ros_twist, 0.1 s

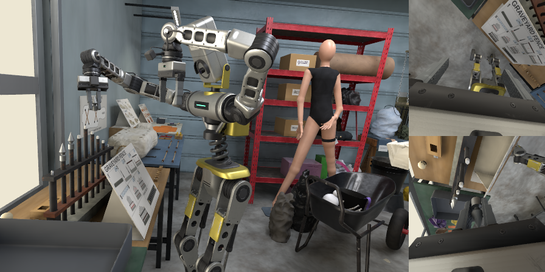R 532 -135 449, -1 34 -94, -100 1 2, 20. L 358 188 505, 0 0 -100, 0 -100 0, 110. Base. Camera 733 966 541, -55 -82 -17, -83 55 7

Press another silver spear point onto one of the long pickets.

right_twist: {linear: {x: 0.161, y: 0.105, z: -0.082}, angular: {x: -0.02, y: 0.01, z: -0.18}}
right_gripper: {position: 0.000}
left_twist: {linear: {x: 0.000, y: 0.000, z: 0.000}, angular: {x: 0.00, y: 0.00, z: 0.00}}
left_gripper: {position: 0.110}
cmd_vel: {linear: {x: 0.000, y: 0.000}, angular: {z: 0.00}}
